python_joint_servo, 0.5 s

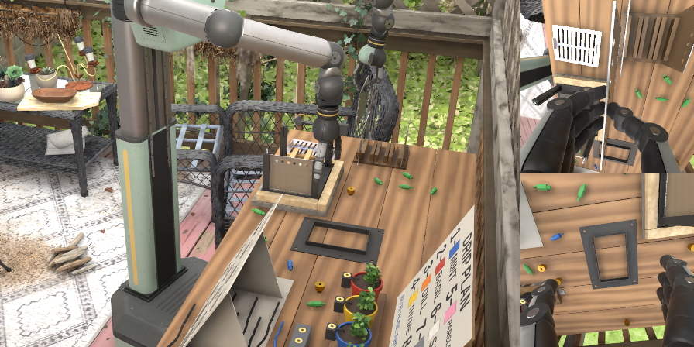R joints 90 12 -109 58 -73 10 34, 645 -123 250, -1 0 -100, -21 98 1, 126, tips 0 -74 145, 23 73 147, 0 73 147, -23 73 146. L joints 104 48 -122 82 -75 20 -43, 542 372 303, -15 -7 -99, 95 26 -17, 0, tips 0 7 144, 23 -7 146, 0 -7 147, -23 -7 146. Torso joints 936. Base. Camera 1361 -1646 1113, -46 75 -47, 85 53 2
right.servo_j([1.563, 0.216, -1.911, 1.006, -1.274, 0.182, 0.601])
right.gripper.move(0.126)
right.move_thumb(0.000, -0.074, 0.145)
right.move_index(0.023, 0.073, 0.147)
right.move_middle(0.000, 0.073, 0.147)
right.move_ring(-0.023, 0.073, 0.146)
left.servo_j([1.818, 0.829, -2.124, 1.425, -1.317, 0.358, -0.743])
left.gripper.move(0.000)
left.move_thumb(0.000, 0.007, 0.144)
left.move_index(0.023, -0.007, 0.146)
left.move_middle(0.000, -0.007, 0.147)
left.move_ring(-0.023, -0.007, 0.146)
torso.move(0.936)
base.move(0.000, 0.000, 0.000)

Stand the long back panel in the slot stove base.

right.servo_j([1.563, 0.215, -1.911, 1.006, -1.273, 0.181, 0.602])
left.servo_j([1.884, 0.757, -2.061, 1.727, -1.270, 0.341, -0.365])
left.move_thumb(0.000, -0.022, 0.125)
left.move_index(0.023, 0.009, 0.138)
left.move_middle(0.000, 0.011, 0.138)
left.move_ring(-0.023, 0.009, 0.138)
